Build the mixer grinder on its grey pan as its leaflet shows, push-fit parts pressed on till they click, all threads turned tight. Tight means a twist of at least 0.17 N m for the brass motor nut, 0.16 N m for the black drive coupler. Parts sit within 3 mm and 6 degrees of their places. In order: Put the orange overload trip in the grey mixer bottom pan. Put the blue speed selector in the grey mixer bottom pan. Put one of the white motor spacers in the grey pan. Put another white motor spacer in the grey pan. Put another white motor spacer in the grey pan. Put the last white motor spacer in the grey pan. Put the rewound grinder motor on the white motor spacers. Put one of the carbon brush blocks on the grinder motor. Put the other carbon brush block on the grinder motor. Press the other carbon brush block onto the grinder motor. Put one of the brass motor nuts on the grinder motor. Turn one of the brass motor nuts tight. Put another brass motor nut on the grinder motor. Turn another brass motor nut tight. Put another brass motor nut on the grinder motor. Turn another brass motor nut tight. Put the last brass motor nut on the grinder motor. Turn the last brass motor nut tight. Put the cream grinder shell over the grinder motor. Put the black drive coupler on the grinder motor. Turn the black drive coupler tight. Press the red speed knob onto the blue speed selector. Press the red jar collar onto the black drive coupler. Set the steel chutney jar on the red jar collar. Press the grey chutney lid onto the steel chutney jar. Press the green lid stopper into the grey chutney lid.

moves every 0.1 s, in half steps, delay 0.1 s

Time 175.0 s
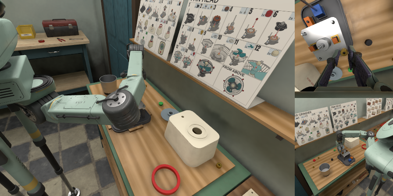C536 R487619426500600500473500596025e482573337

R500500500500384500500
R499502502500426500500
R500502500500470500500
hold
hold
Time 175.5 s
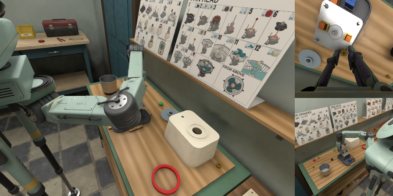C536 R487619426500600500419500559025e483574337

R500500500500502500490
hold
hold
hold
hold
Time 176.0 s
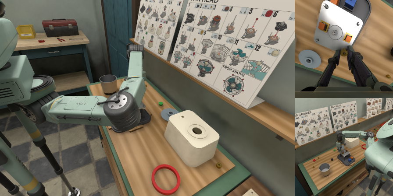C536 R487619426500600500420500559020e483574337

R500500500500500500493
R500500500500508500504
R500500500500548500500
R500500500500594500500
R500500500500620500500e487458496
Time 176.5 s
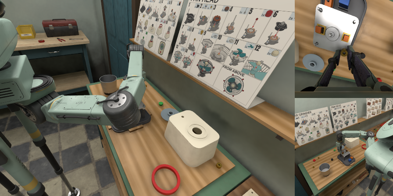C536 R487619426500600500436500577019e482573337

R499500502500622500500
R499500502500624500500
R499500502500624500500
R501500503500622500500e494486498
R501500503500622500500e497492501
